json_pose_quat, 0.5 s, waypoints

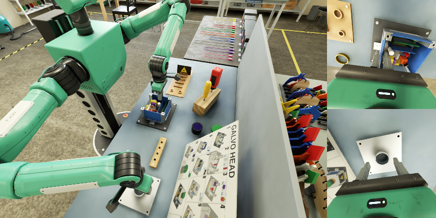R 517 -484 47, 0 1 -100, -100 0 0, 70. L 437 -31 81, 0 0 -100, 0 -100 0, 12. Base. Camera 669 -586 666, -24 61 -75, 94 33 -3
{"right": {"position": [0.517, -0.484, 0.047], "rotation": [0.003, -0.706, 0.709, 0.002], "gripper": 0.070}, "left": {"position": [0.437, -0.031, 0.081], "rotation": [0.001, 1.000, 0.000, -0.001], "gripper": 0.012}, "base": [0.000, 0.000, 0.000]}

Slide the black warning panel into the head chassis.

{"right": {"position": [0.516, -0.484, 0.047]}, "left": {"position": [0.436, -0.030, 0.111]}}
